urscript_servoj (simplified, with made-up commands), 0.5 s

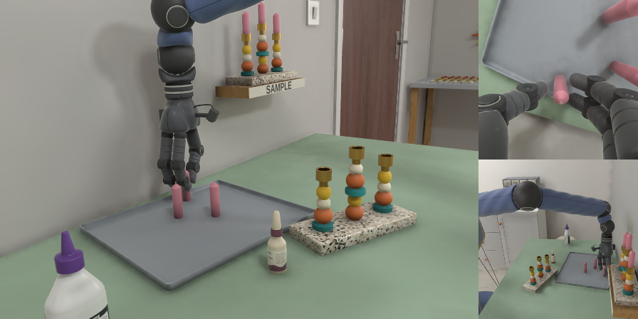R joints 108 32 -128 71 -68 23 36, 939 -364 56, -1 0 -100, -5 100 0, 26, tips 0 -25 177, 15 24 178, -15 24 178. Torso joints 474. Base. Camera 461 391 343, 40 -87 -27, -91 -41 -4
servoj([1.8816, 0.5536, -2.2316, 1.2457, -1.1826, 0.4031, 0.6336])
rq_move(211)
set_thumb([0.000, -0.025, 0.177])
set_index([0.015, 0.024, 0.178])
set_middle([-0.015, 0.024, 0.178])
set_torso([0.474])
set_base([0.000, 0.000, 0.0000])

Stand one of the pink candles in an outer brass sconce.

rq_move(241)
set_thumb([0.000, -0.015, 0.177])
set_index([0.015, 0.014, 0.178])
set_middle([-0.015, 0.015, 0.178])
set_base([0.000, 0.000, 0.0004])
